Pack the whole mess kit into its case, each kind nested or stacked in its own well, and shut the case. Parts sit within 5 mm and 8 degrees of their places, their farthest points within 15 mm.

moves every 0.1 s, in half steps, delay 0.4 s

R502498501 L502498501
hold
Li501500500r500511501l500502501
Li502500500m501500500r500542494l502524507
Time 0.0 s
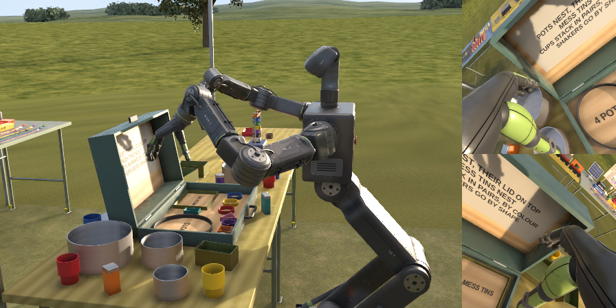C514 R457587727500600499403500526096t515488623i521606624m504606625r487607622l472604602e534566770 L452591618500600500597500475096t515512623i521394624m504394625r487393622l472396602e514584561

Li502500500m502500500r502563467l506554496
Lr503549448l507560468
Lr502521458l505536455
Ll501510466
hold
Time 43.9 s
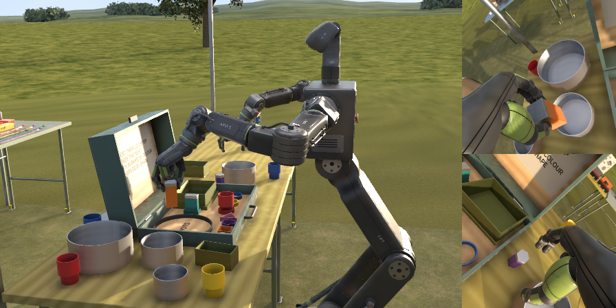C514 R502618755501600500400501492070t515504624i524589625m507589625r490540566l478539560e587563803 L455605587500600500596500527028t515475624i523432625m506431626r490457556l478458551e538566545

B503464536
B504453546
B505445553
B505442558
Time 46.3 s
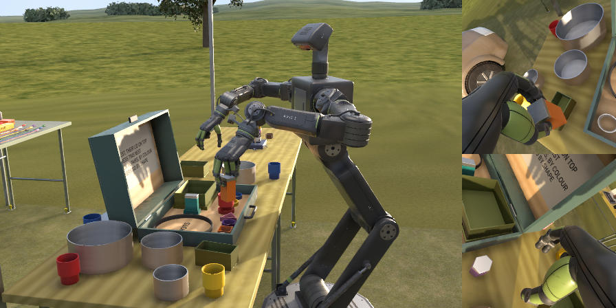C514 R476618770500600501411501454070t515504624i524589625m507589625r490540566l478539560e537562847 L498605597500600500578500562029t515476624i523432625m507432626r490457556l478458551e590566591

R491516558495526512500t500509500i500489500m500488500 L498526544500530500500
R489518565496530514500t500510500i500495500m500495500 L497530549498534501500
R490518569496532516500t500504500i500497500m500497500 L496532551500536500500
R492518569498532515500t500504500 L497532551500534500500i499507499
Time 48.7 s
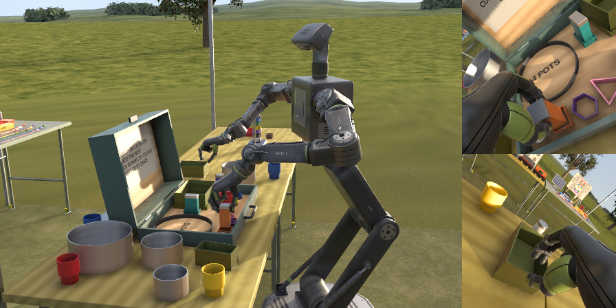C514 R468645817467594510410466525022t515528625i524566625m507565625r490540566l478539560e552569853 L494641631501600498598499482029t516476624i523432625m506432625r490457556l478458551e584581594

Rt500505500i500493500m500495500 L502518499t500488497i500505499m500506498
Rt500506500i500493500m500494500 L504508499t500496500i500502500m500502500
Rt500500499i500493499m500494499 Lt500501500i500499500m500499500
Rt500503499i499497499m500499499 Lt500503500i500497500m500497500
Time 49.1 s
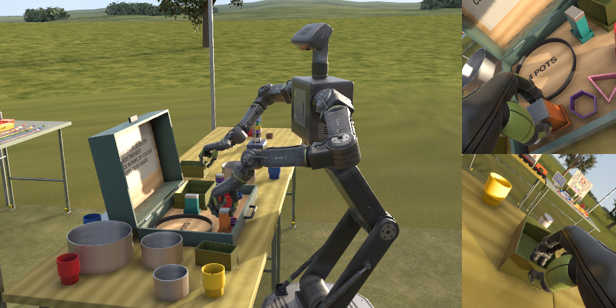C514 R468652817467594511410466526009t515535625i524560626m507559626r490540566l478539560e548571852 L494646631501600499598499480029t516476624i523432625m506432625r490457556l478458551e584583594

Rt500510497i499496498m499497498r500500499l501500499 Lt500505500i500495500m500495500
Rt501517495i498496498m499496498r500500497l501500497 Lt500505500i500494500m500494500r500502503l501502503
Rt502519493i498493497m499493497 Lt500503500r500501503l501503504
Rt502517494i498492497r500500497l501500497 Lr500502506l500501503
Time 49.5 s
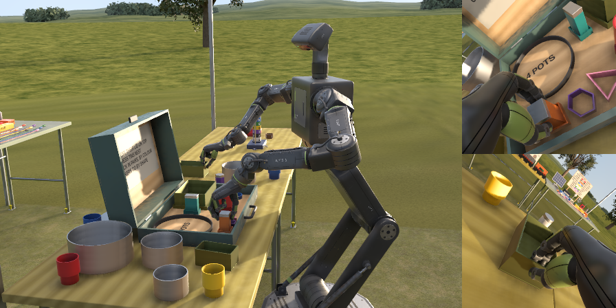C514 R468652817467594511410466526002t515537625i524553626m507554625r490540566l478539560e548571852 L494647631501600498598499480033t515478624i524430625m506430625r490457556l478458551e584583594

Rm499492496r499500497 Lr500501504l500501502
Rl500500498 Ll500500502
Rr500500497l500500498 Lr500500502
Lr500500502l501500502
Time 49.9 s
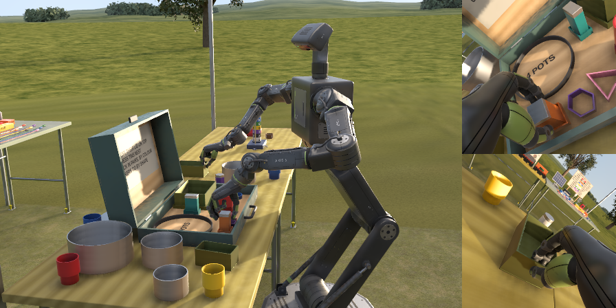C514 R468652817468594511410466526000t515540624i524554626m506555625r491540563l479539556e548571852 L494647631501600498598499480043t515482624i524424625m506424625r490459560l478460554e584583594

Rm500492496r500501497l500501498 L502496499r500500502
L502484499r500500502l500500502
R502494501 L501468498t500494500i500506500m500505500r500500502l500500502
R502482501i498491497r500501498l500501499 L502448485501500502500t500490500i500510500
R502464499501500502500 L505438467501502504500t500495500i500505500m500505500
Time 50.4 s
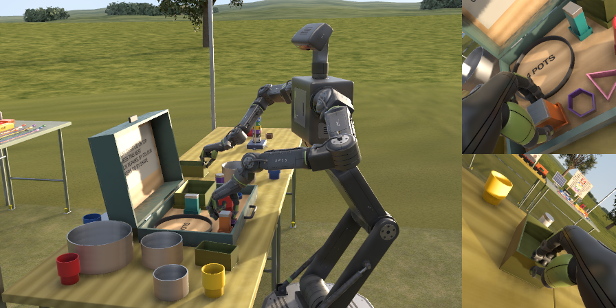C514 R468652817468594511410466526000t515540624i524553626m506555625r490540559l479540553e548571852 L494647631501600498598499480043t515482624i524424625m506424625r490459564l479461557e584583594

R504440499501500504500 L513458436502504508500t500496500i500504500m500505500
R504418499501500504500r499501499l500501499 L518486408503506510500t500497500i500502500m500505500
R503398497502498506500 L521500390503508512500t500496499m500502499
R504392493502496506500 L519502389504508513500t500498500m500502500
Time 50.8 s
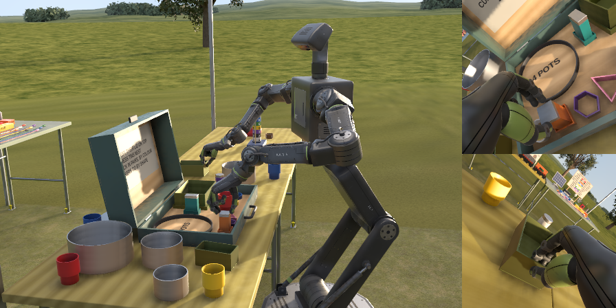C514 R468649817467594511410465526000t515540624i524554626m506555625r490542557l478541552e550570852 L494638628500600499598500480029t515475624i524432625m506429625r490459566l478461559e586578593

R505392488501494504500 L517502391504506513500t500496499i500503499m500503499r500500499
R507392481499490504500 L518502393503506512500t500502500i500501500m500499500r500501500
R512396470499482504500 L518502393503506512500t499501500m501500500
R515400458501474504500 L519504395504506513500i500499501m500500501
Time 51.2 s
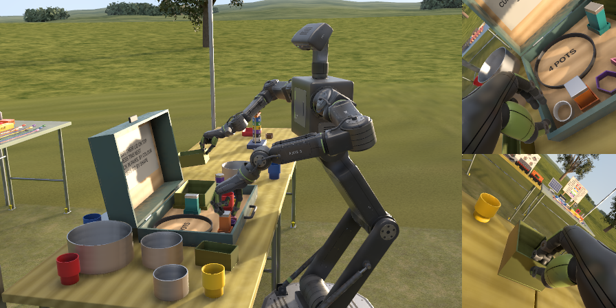C514 R469629816464593511410463524000t514540624i524554626m506556626r489542556l478542551e557564855 L497636607492600502596508475023t515472624i524434625m506433625r490459566l478461559e595567591

R520412447501470504500 L515516413503506512500i500499500
R523422440499464504500 L512530430503506510500
R522440436499462502500 L506536461
R522456438501462502500 L503534489
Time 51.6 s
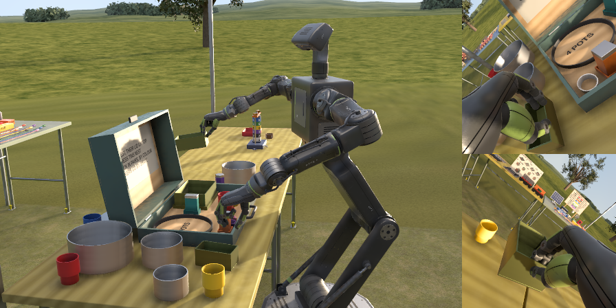C514 R471608810462592507409461513000t514540624i524554626m506556626r489542556l478542551e565560857 L501637584483598505594518472023t515472624i524435625m507434625r490460566l478461559e597565591

R522466436501462502500t504516494i497490496m499490495r500501500 L501520502498500501500
R520468438498462501500
R516470437498462501500
R511470437498462501500
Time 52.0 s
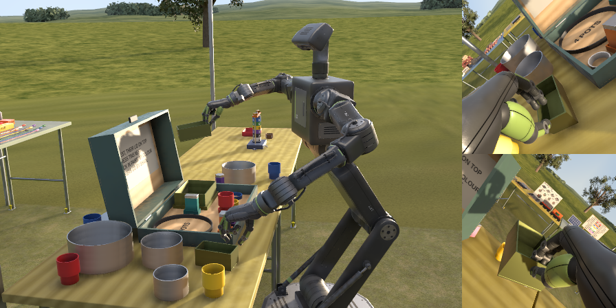C514 R475594795460592496409460488000t514540624i524554626m506556626r489542556l478542551e568558857 L502644574479597507593522469023t515472624i524434625m506434626r490460566l478461559e594573591

R507468436498462501500
R503468437500462500500
R499470438501462502500
R495470437499462502500
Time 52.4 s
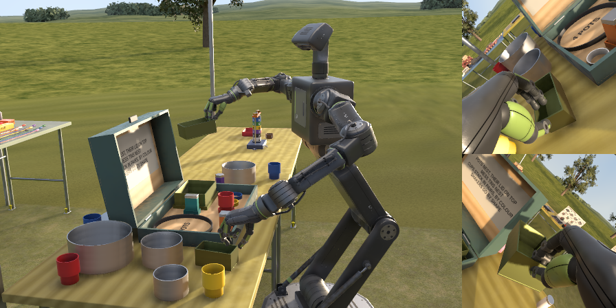C514 R478588779464592483417460460000t515540624i524554626m505556626r490543556l478542551e564559857 L502645574479597507593522469023t515472624i524434625m506434626r490460566l478461559e594573592

R491470436498462501500e438496480 Le500502500
R487468437498462501500 Le498494499
R480468437498462501500
R478472438498462501500
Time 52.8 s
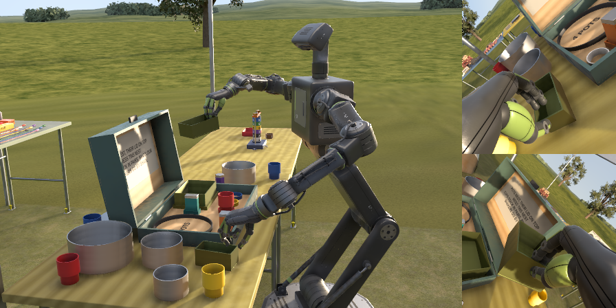C514 R478582766469592475430460441000t515540624i524554626m505556626r490543556l478542551e553560854 L502645574479598506593522469023t515472624i524434625m506434626r490460566l478461559e594573592

R476480436499462502500
R475490439499462502500
R475516441500462500500
R476544442500464500500
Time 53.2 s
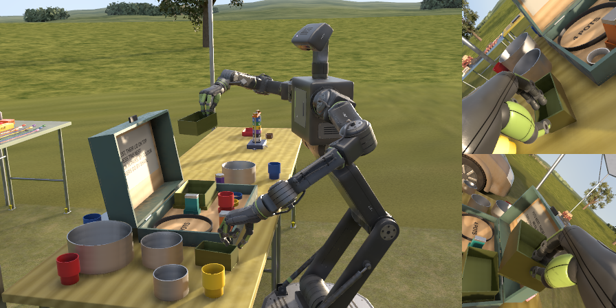C514 R474576752478592467449460424000t515540625i524554626m505556626r490543556l478542551e537559847 L502645574479597507593522469023t515472624i524434625m506434626r490460566l478461559e594572591

R481574455498472501500e460536461 L502498501
R490594472499482502500
R496604487499492502500
R501606496498496501500
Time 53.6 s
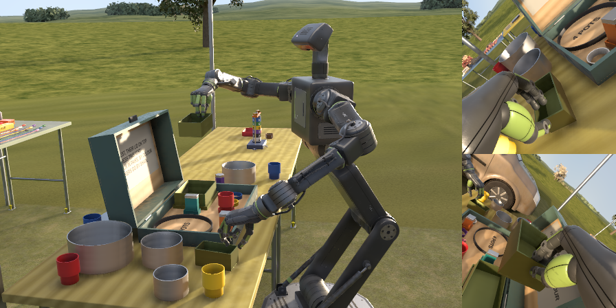C514 R468580738488592462472461412000t515540625i524554626m505555626r490543556l478542551e522563836 L502645574479598507593522469023t515472624i524434625m506434626r490460566l478461559e594572591

R501608502
R501606504e509546495
R502598501e509540493
R502586501e506540490
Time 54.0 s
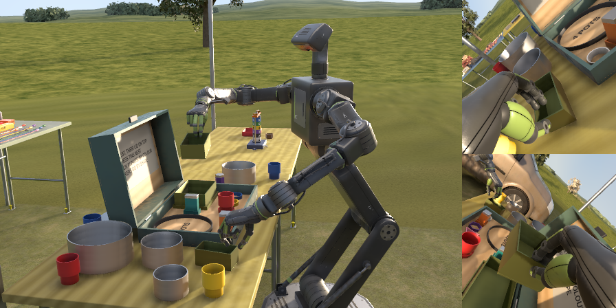C514 R467602733492592461480460410000t515540625i524554626m505555626r490543556l478542551e520573832 L502645574479598506593522469023t515472624i524434625m506434626r490460566l478461559e594572591

R502564501t503515494m500490494e506534492
R503542503e504524493
R501518504e501510496
hold
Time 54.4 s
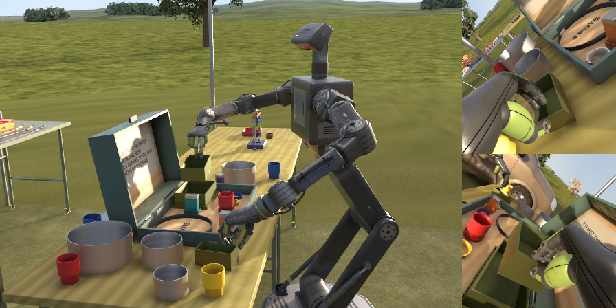C514 R467624733492592461481460410000t515540625i524554626m505555626r490543556l478542551e521582831 L502645574479598507593522469023t515472624i524434625m506434626r490460566l478461559e594572591

hold
hold
hold
hold
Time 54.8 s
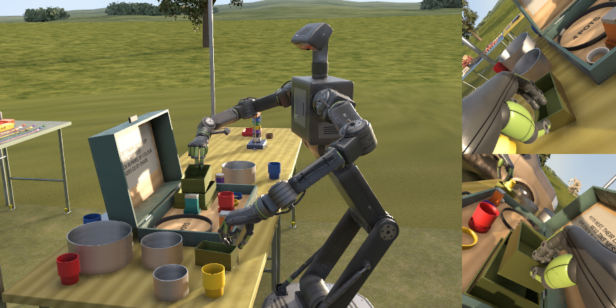C514 R467631733492592461480460410000t515540624i524554626m506555625r490543556l478542551e522585830 L502646574479598507593522469023t515472624i524434625m506434626r490460566l478461559e594572591

hold
R501496504 L501496504
hold
hold
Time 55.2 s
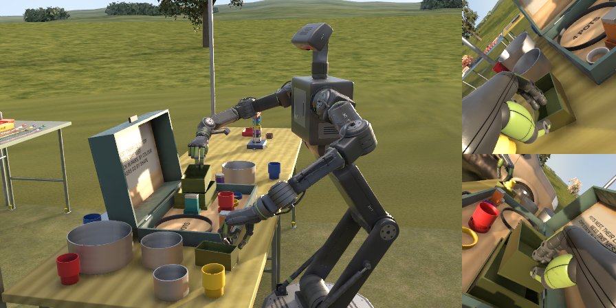C514 R467630733492592461481460410000t515540624i524554626m506555625r490543556l478542551e522585830 L502645574479598507593522469023t515472624i524434625m506434626r490460566l478461559e594572591

R502496501498500501500 L502496501
hold
R502498501496502501500
R502504501494502502500
R502510501488504503500
R504518501482508503500
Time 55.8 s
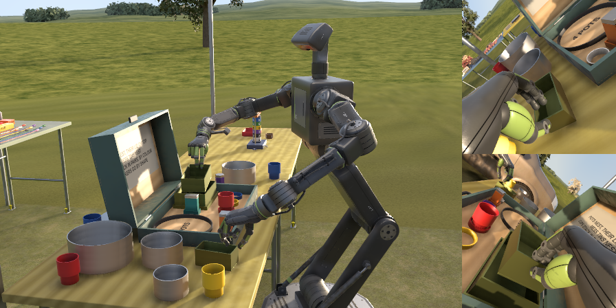C514 R467630733492592461481460410000t515540624i524554626m506555625r490543556l478542551e522585830 L502645574479598507593522469023t515472624i524434625m506434626r490460566l478461559e594572591

R504530501484510502500
R501546498
R500552494502504499500
R500542492515502496500
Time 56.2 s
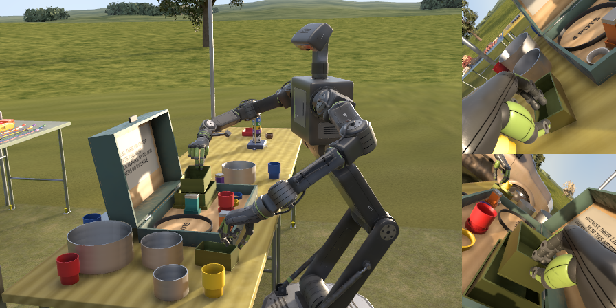C514 R467633733489588454478453414000t515540624i524554626m506555625r490543556l478542551e525590831 L502645574479598507593522469023t515472624i524434625m506434626r490460566l478461559e594572591

R500526494527500492500
R500510494531498491500e451440482
R501506496533500491500e450438477
R499504498535500490500
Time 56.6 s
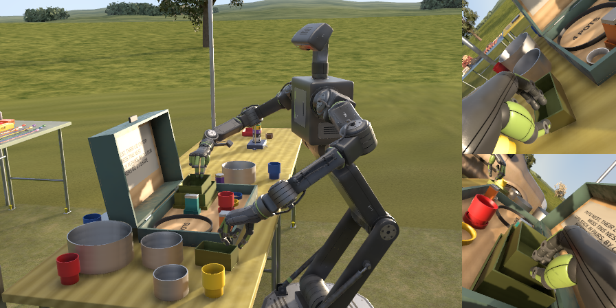C514 R467643732488589457475455414000t515540624i524554626m506555625r490543556l478542551e525594828 L502645574479598507593522469023t515472624i524434625m506434626r490460566l478461559e594572591

R501504498535500490500
R499504496535500490500
R499506496535500490500
R499506496533500493500m500493496
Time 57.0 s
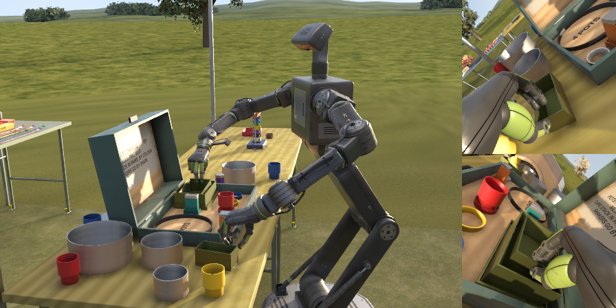C514 R467646731495598480473479406000t515540624i523553626m506554625r490543556l478542551e515583823 L502645574479598507593522469023t515472624i524434625m506434626r490460566l478461559e594572591

R499504496533500493500
R499504496529500492500
R501502498523500494500m499494498
R502502499517500495500
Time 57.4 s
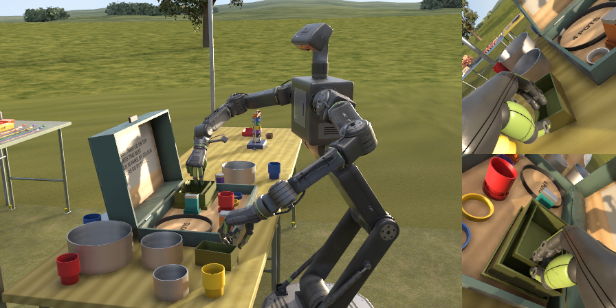C514 R466648731502600505472505404000t515539624i523552625m506553624r490543556l478542551e507576814 L502645574479598507593522469023t515472624i524434625m506434626r490460566l478461559e594572591

R502500499512500497500t501509497i499496498m500497499
R502500499t500501500i500499500m501500500
Rt500499500i500502500m501502500
R501498498t500497500i500504500m500505500
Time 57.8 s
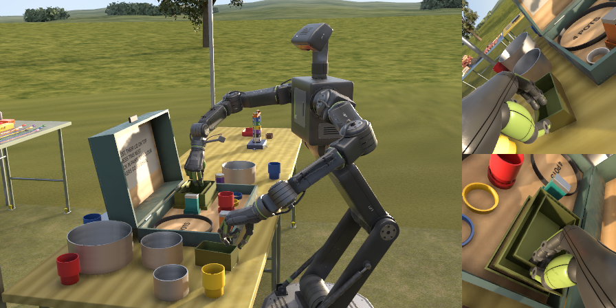C514 R466649731507597523473524407000t515539625i523552625m506552624r490543556l478542551e503573805 L502645574479598507593522469023t515472624i524434625m506434626r490460566l478461559e594572591

R501492498t500496499i500510500m500507500r500499502l500499501
R502480499498500501500i500507500m500505501r500497503l501498503
R499470498494500502500r500498507l501498506
R497464490490500503500l501499503
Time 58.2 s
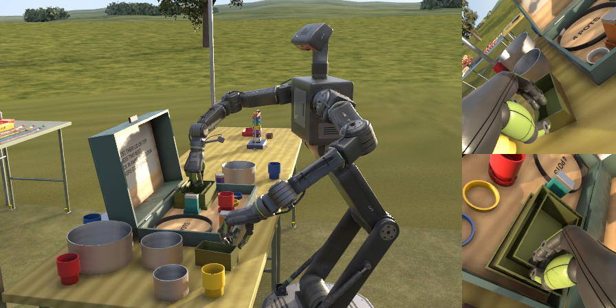C514 R466649730508597525473526407004t515536625i523553625m507555624r490543556l478542551e502573803 L502645574479598507593522469023t515472624i524434625m506434626r490460566l478461559e594572591

R495468481490500503500t500501500r500500503l500500502e496488495
R495482476490500503500m500501500r500500502l500500502e494492487
R496494478r500500502l500500503e496500487
Rr500500502
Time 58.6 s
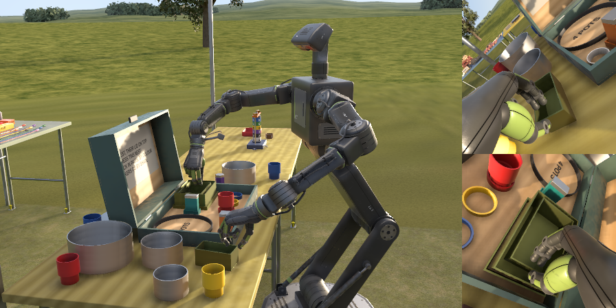C514 R466644729507597521473522406013t515533624i523560625m507560625r490541562l478540556e503572805 L502645574479598507593522469023t515472624i524434625m506434626r490460566l478461559e594572591

Rr500500502
Rl501500501
hold
R504502501499500502500 L503502503
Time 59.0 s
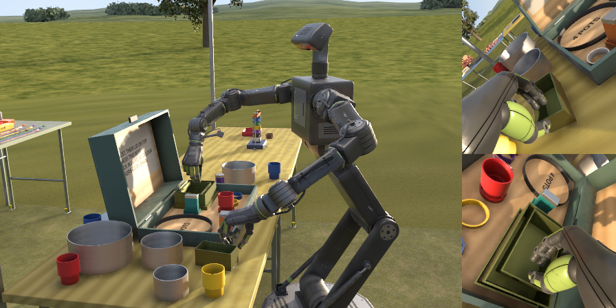C514 R464642724506598517473518406012t515534624i523560625m507561625r490541565l478540558e502571803 L502645574479598507593522469023t515472624i524434625m506434626r490460566l478461559e594572591

R512508499 L503516503
R516516500 L501528504t500496500i500504500m500506499
R511524501 L501532504
R506524507 L501524504t500496500i500504500m500505500
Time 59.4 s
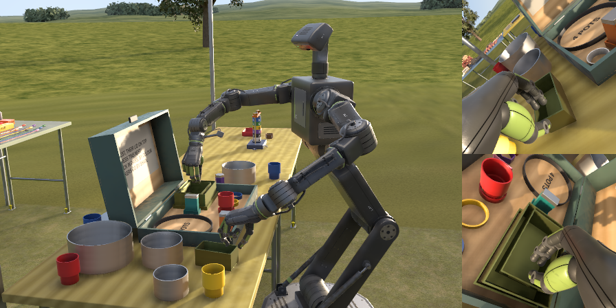C514 R464642724505598517473518405012t515534624i523560625m507561625r490541566l479540559e502571803 L502646574479598506593522469023t515472624i524434625m506434626r490460566l478461559e594572591

R503512512 L501510504t500497500i500505500m500504500
R502500516 Lt500497500m500504500
R502496516 Lt500497500i500505500m500505500
R504496513t500499500 Lt500497500i500505500m500504500
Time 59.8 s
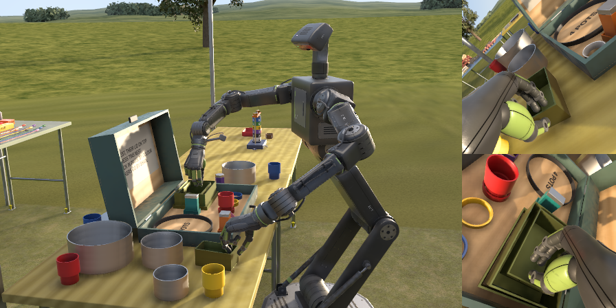C514 R467647724505598517473518405012t515534624i523560625m507561625r490541566l479540559e503573803 L502652575479598507593522469014t515468624i524438625m506440625r490460566l478461559e592576592

Lt500497500i500505500m500505500
R502496501t500498500 Lt500496500i500505500m501500500
R501494496 Lt500496500i500504500m500499500
R500486494 Lt500497499i499502499m500503499
